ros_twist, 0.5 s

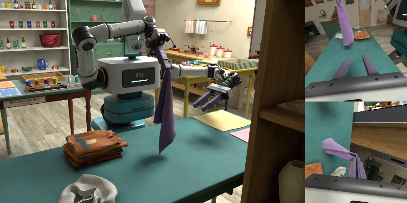R 482 -80 1148, 76 -14 -64, 64 -2 77, 2. L 450 160 930, -1 -90 -43, -100 1 0, 50. Base. Camera 1396 -782 1350, -79 55 -29, 57 82 2

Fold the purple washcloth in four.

right_twist: {linear: {x: -0.006, y: -0.006, z: 0.000}, angular: {x: 0.56, y: 0.08, z: -0.35}}
right_gripper: {position: 0.000}
left_twist: {linear: {x: 0.000, y: 0.000, z: 0.000}, angular: {x: 0.00, y: 0.00, z: 0.00}}
left_gripper: {position: 0.050}
cmd_vel: {linear: {x: 0.000, y: 0.000}, angular: {z: 0.000}}
